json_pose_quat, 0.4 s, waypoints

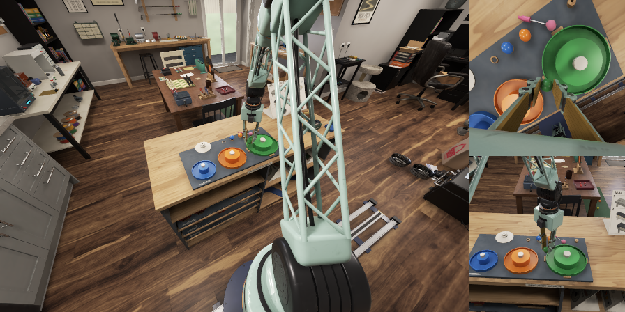R 738 -300 114, 1 0 -100, -64 -77 -1, 34. Camera 53 172 773, 63 -33 -70, -46 -89 0
{"arm": {"position": [0.738, -0.300, 0.114], "rotation": [0.004, -0.940, 0.342, -0.007], "gripper": 0.034}}

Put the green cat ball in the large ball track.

{"arm": {"position": [0.671, -0.352, 0.093], "rotation": [-0.002, -0.940, 0.342, 0.001], "gripper": 0.022}}
